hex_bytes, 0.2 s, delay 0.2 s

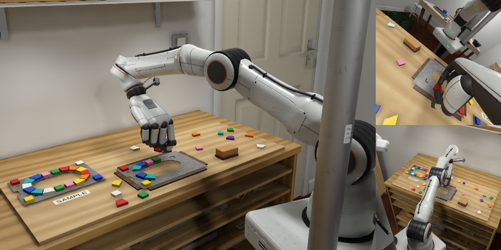R -100 507 1177, 0 100 0, 67 0 -74, 7, tips 24 47 154, 25 87 156, 9 63 89, -14 61 79, -31 59 72. Base. Camera 550, 0 33 94, 100 1 0

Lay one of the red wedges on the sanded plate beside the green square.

8188138377FC805931FFF800800800800800800800800800800800800800800800800800800
